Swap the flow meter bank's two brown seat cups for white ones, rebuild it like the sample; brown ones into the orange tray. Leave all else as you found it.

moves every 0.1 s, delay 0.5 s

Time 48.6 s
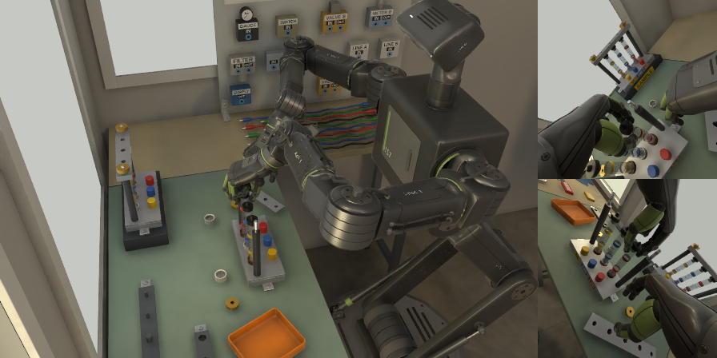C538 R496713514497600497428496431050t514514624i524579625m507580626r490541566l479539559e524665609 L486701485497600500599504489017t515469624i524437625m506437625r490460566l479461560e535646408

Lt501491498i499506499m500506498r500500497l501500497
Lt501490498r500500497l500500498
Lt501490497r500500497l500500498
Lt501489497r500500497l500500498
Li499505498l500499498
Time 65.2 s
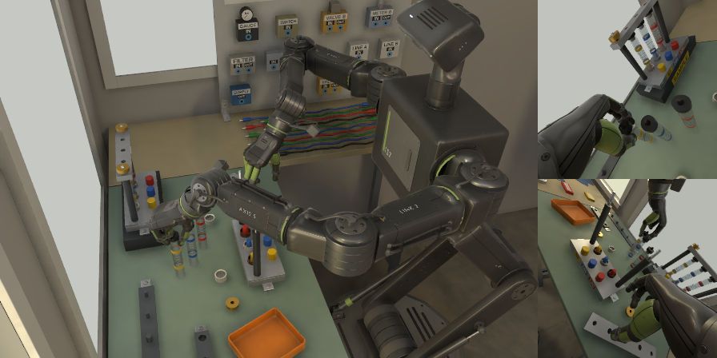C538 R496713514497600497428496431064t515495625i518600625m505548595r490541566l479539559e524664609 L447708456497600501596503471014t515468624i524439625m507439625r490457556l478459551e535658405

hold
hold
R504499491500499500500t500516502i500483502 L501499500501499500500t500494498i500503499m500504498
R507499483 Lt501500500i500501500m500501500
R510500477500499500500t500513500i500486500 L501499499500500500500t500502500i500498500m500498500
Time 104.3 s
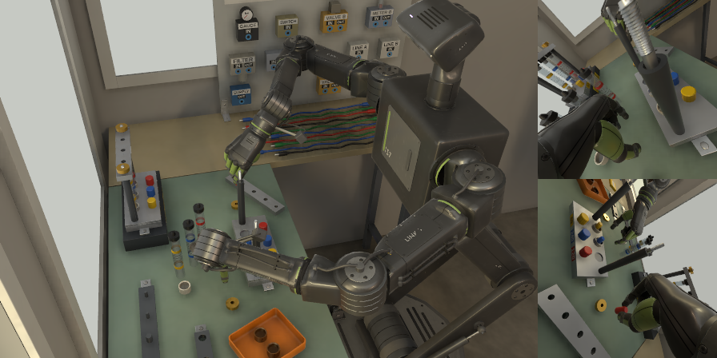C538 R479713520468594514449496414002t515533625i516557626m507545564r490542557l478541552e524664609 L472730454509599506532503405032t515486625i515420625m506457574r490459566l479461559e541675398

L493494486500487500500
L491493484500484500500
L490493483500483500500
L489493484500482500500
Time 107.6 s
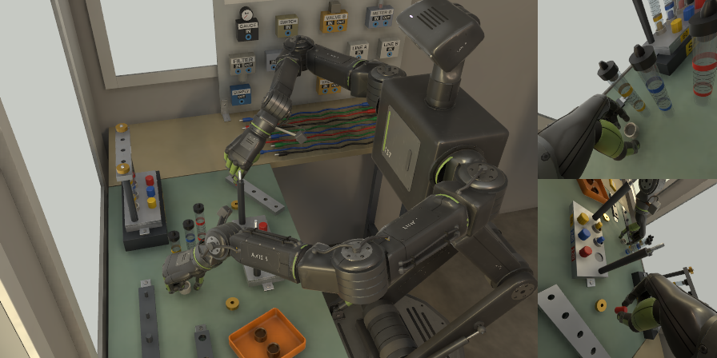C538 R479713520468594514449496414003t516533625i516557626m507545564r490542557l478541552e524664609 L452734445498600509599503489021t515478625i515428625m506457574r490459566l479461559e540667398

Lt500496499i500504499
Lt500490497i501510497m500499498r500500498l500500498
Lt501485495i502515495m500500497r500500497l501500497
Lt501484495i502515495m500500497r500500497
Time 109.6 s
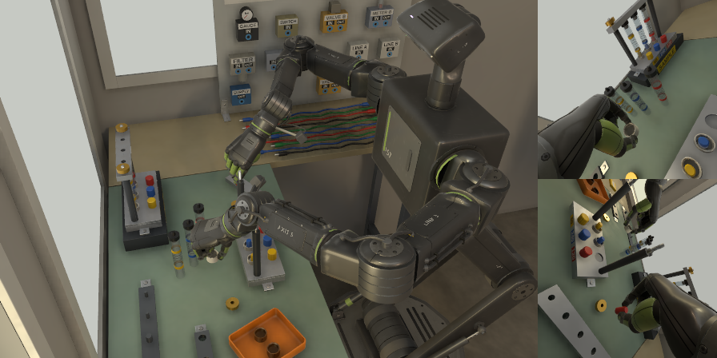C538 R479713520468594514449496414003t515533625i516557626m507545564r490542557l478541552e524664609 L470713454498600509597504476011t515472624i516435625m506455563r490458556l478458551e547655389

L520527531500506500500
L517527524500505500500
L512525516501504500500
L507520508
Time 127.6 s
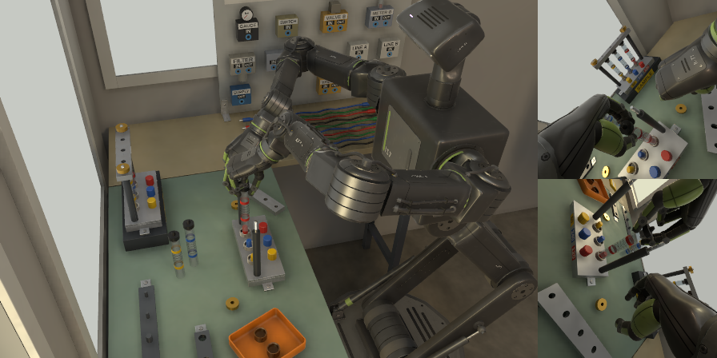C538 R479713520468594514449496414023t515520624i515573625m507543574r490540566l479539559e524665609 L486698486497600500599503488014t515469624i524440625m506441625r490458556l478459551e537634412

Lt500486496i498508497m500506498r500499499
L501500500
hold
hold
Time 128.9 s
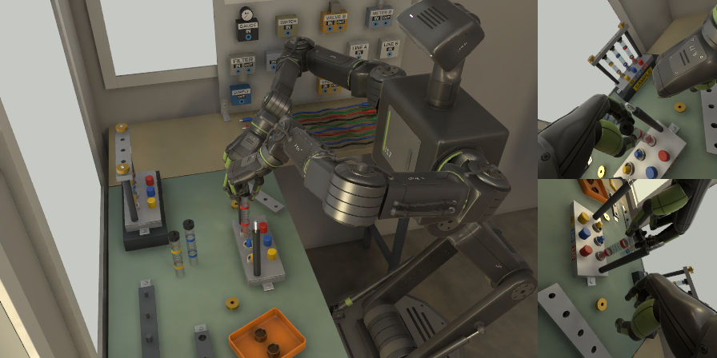C538 R479713520468594514449496414023t515520624i515573625m507543574r490540566l479539559e524665609 L486701486497600501599503489017t514471624i523439625m506439625r490457556l478459551e536636412

L500471498500501501500l501500502
L495474492500504501500r500500502
L488481486500508500500r500500502l500500502
L480490480500511500500r500500502l500500502
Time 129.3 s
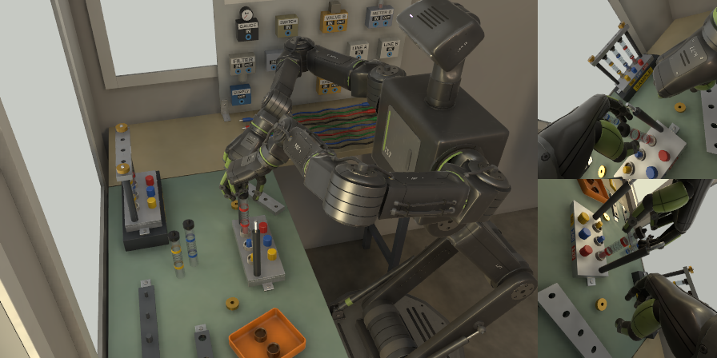C538 R479713520468594514449496414023t515520624i515573625m507543574r490540566l479539559e524665609 L486700486497600501599503489044t515483624i523425625m506424625r490459558l478460554e536635412

L473497476500514500500r500500502
L468503474500516500500r500500502
L466506474500517500500l500501501e498520491
L467508475500517500500e496521495
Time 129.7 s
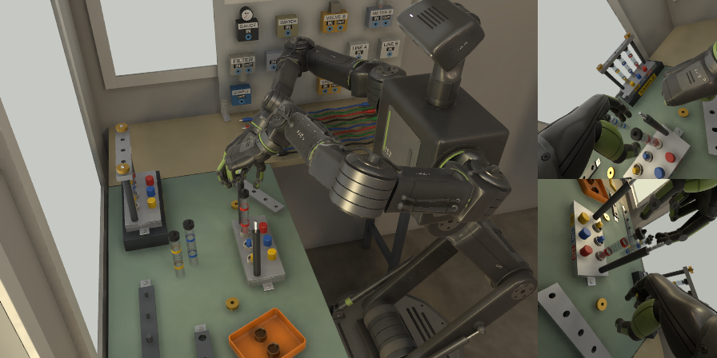C538 R479713521468594514449496414023t515520624i515573625m507543574r490540566l479539559e524665609 L485690485496600501599504486047t515484624i523422625m506422625r490460563l479460557e539631410

L469509477500516501500e493523499
L474511480500513501500l501500500
L479511484500511501500
L487510490500507501500
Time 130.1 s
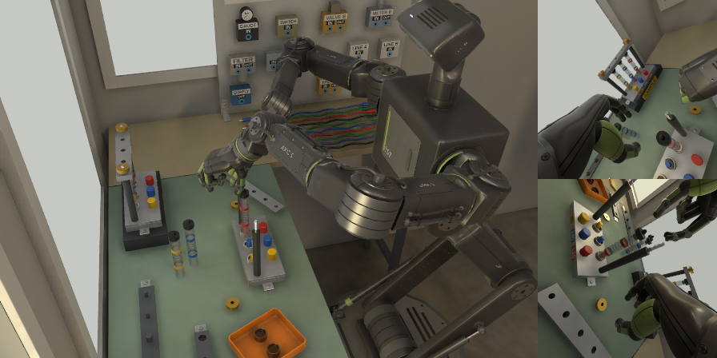C538 R479713520468594514449496414023t515520624i515573625m507543574r490540566l479539559e524666609 L471689475498600502593503464047t515484624i523422625m506422625r490460566l478460559e540638403

L494509494500504501500
L499505497
hold
hold
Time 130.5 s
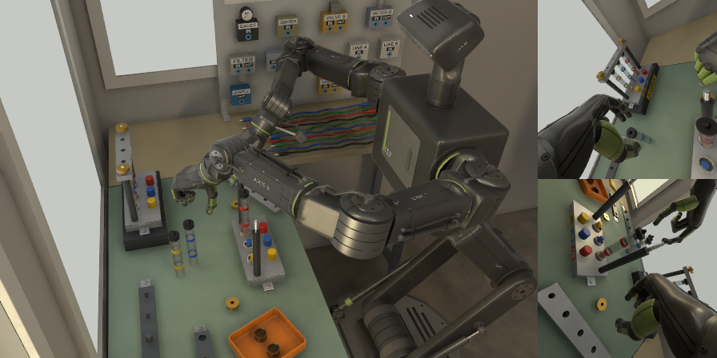C538 R479713520468594514449496414023t515520624i515573625m507543574r490540566l479539559e524665609 L459693467498600502585503447047t515484624i523422625m506422625r490460566l478461560e538646403

hold
hold
L500506501499500500500t500488500i500511500m500512500
L499514501i500512500
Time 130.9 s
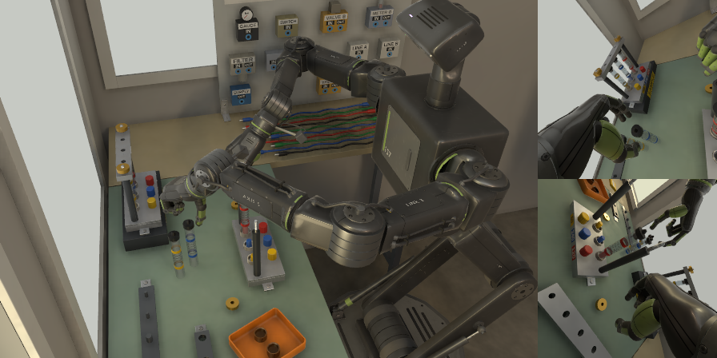C538 R479713520468594514449496414023t515520624i515573625m507543574r490540566l479539559e524665609 L455697464498600503580504440047t515484624i523422625m506422625r490460566l479461560e536651404

L500520501t500489500i500512500m500512500
L501519500t500492500i500504500
L502515500t500498500i500504500m500505500
L502511499i500502499m500502499
Lt501494498i499504499m500504498r500500498l500500498e499501501
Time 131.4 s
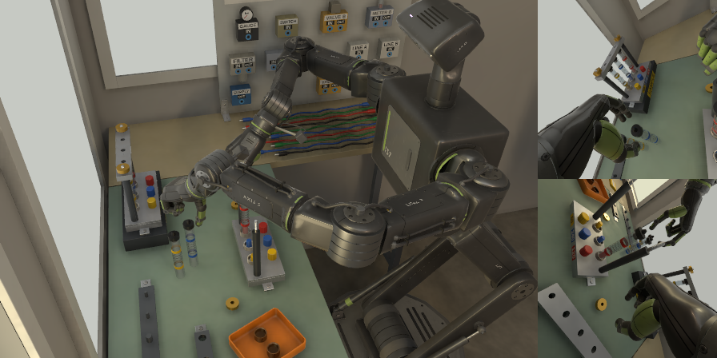C538 R479713520468594514449496414023t515520624i515573625m507543574r490540566l479539559e524665609 L455698464497600502580503441042t515481624i523425625m506425626r490460566l479461560e536651404

L501500499t501486496i499507498m500507497r500500497
Lt501486496i499508499m500507498l501500497
Li499508498r500500497
Lm500507498r500500497l501500497
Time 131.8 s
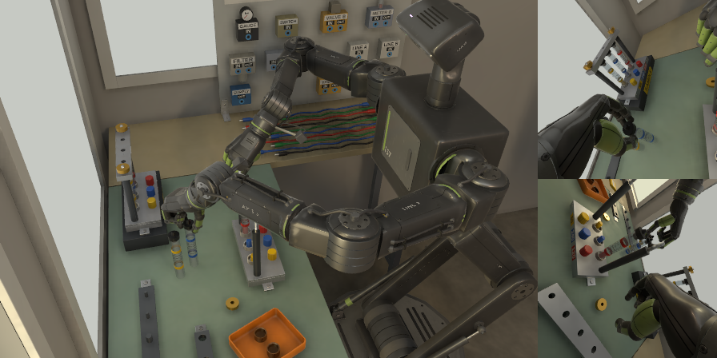C538 R479713520468594514449496414023t515520624i515573625m507543574r490540566l479539559e524665609 L454706465498600502580503441020t515471625i524435625m506436626r490460566l479461560e536655404

Lt501487496r500500497
L501499500r500500497l500500498
Lr499500497l500500498
hold
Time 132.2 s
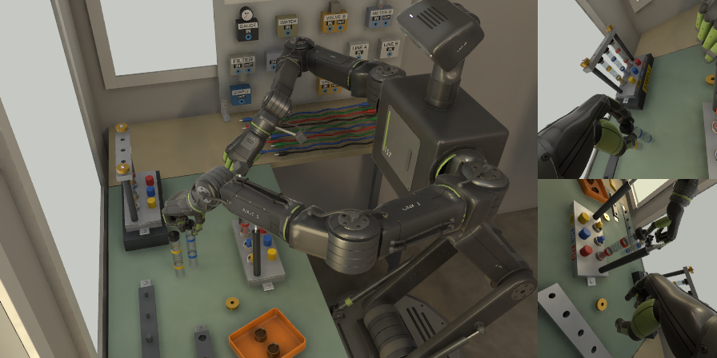C538 R479713520468594514449496414023t515520624i515573625m507543574r490540566l479539559e524665609 L454707465498600502580503441014t515468624i523438625m506439625r490460563l479461557e536655404

hold
L503492500500499500500r500499499l500499499
L507484500500498500500
L515479503500494500500
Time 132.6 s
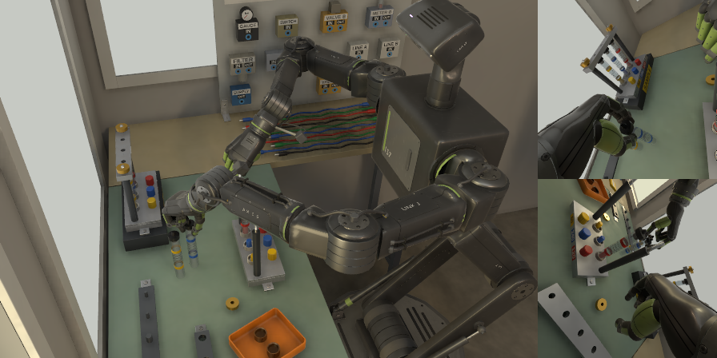C538 R479713520468594514449496414023t515520624i515573625m507543574r490540566l479539559e524665609 L454707465498600502580503441014t515468624i523439625m506440625r491460559l479461554e536655404

L525478505500489500500r500499499l500499499
L533479507500486500500e513471490
L536480508500484500500
L537482510500484500500r500499499l500499499
L538484510500484500500
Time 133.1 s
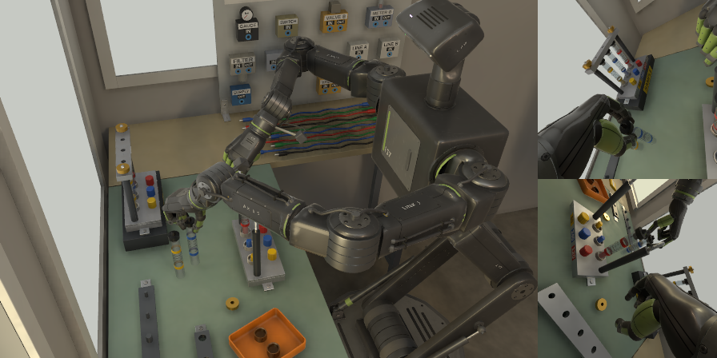C538 R479713520468594514449496414023t515520624i515573625m507543574r490540566l479539559e524665609 L456704465498600502582503443014t515468624i523439625m506440625r490459557l479460552e537651403

L535487509500484500500
L532490507501486500500
L527495506501488499500e503486505
L522500505500491499500
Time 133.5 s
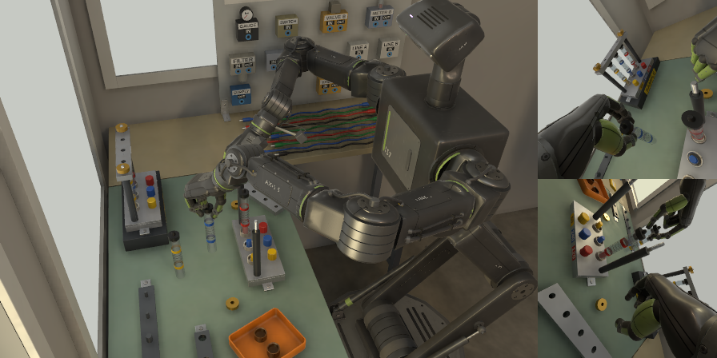C538 R480713520468594514449496414023t515520624i515573625m507543574r490540566l479539559e524665609 L468696468497600501591503458014t515468624i523439625m506440625r490459557l478459551e541642399

L514504503500495499500
L506507501500498500500
L502505500
hold
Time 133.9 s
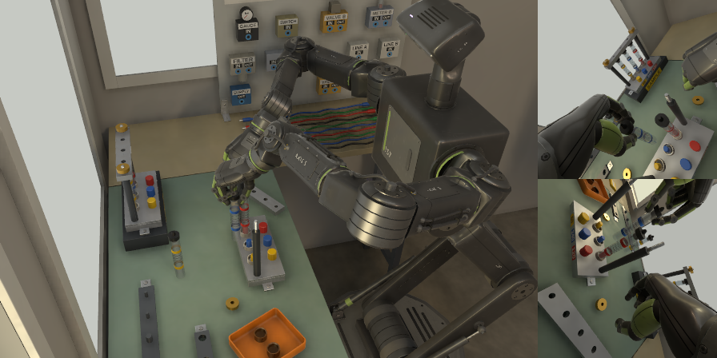C538 R479713520468594514449496414023t515520624i515573625m507543574r490540566l479539559e524665609 L484690472496600500598504482014t515468624i523439625m506440625r490458556l478458551e545633399

hold
hold
hold
L501500499
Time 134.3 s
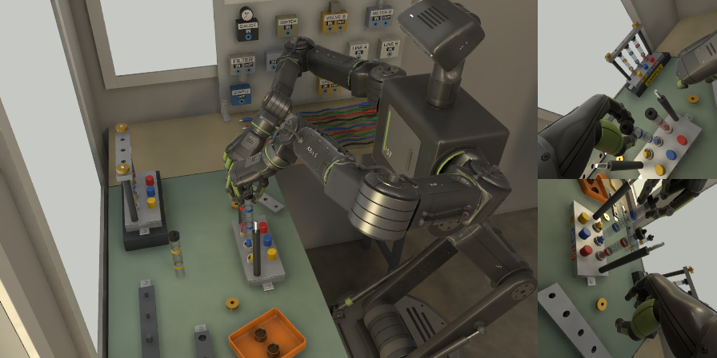C538 R479713520468594514449496414023t515520624i515573625m507543574r490540566l479539559e524665609 L489692473497600500599503489014t515468624i523439625m506440625r490458556l478458551e545632400

L501503500
L501505501
L501505501
L501504499
L501504499
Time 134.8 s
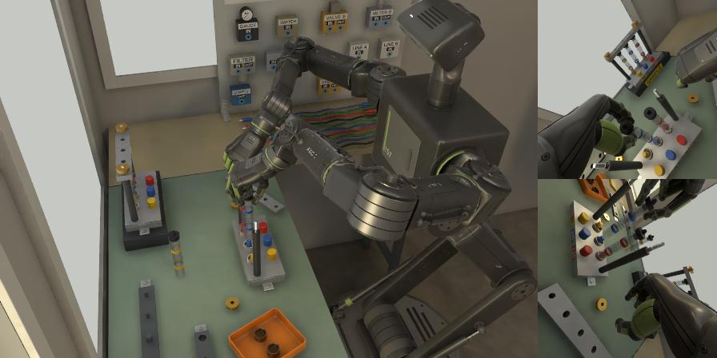C538 R479713520468594514449496414023t515520624i515573625m507543574r490540566l479539559e524665609 L489693473497600500599503489014t515468624i523439625m506440625r490458556l478458551e545632400

L501504500
L501504501
L501504501
L501505500
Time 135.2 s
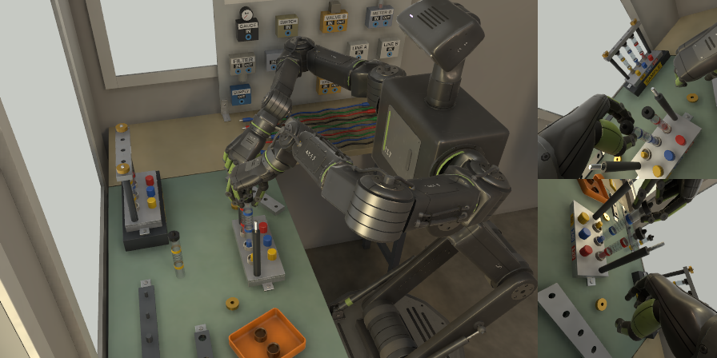C538 R479713520468594514449496414023t515520624i515573625m507543574r490540566l479539559e524665609 L488695473497600500599503489014t515468624i523439625m506440625r490458556l478458551e544634400

L502505500
L502505499
L501505499
L501505499
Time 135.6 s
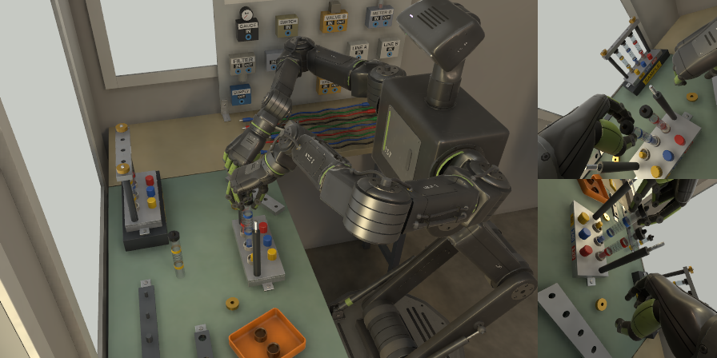C538 R479713520468594514449496414023t515520624i515573625m507543574r490540566l479539559e524665609 L488697474497600500599503489014t515468624i523439625m506440625r490458556l478458551e543635401

L501503499
L502501499
hold
hold
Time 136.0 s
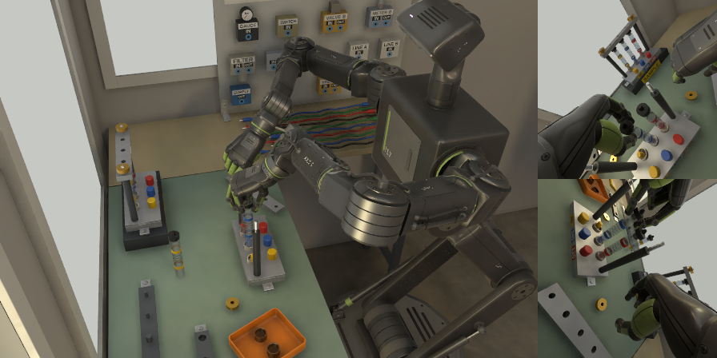C538 R479713520468594514449496414023t515520624i515573625m507543574r490540566l479539559e524665609 L488700474497600500599503489014t515468624i523439625m506440625r490458556l478458551e543636401

hold
Rt500498501i500503501m500500502
Rt500490502i501512502m499502515
Rt500479502i504523501m498520539
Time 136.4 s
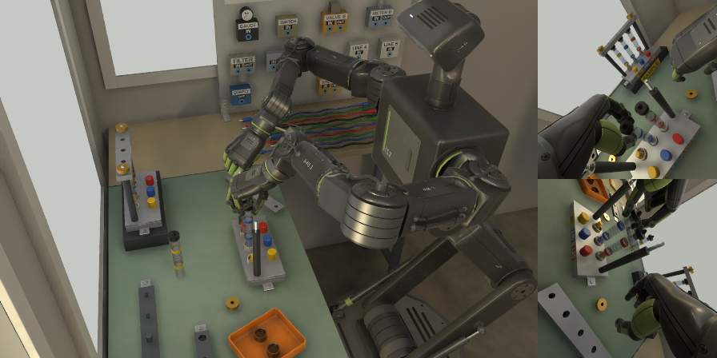C538 R479713520468594514449496414023t515520624i515573625m507543574r490540566l479539559e524665609 L489701474497600500599503489014t515468624i523439625m506440625r490458556l478458551e542637401

Rt500473498i507526498m499543545 Lm499507496r499499500
Rt500479497i507519497m501556531
Rt500488497m502543510
Rm501522501
L501499500
Rt500504501i500498501m500498500 Lt501488497i500506498m500505498
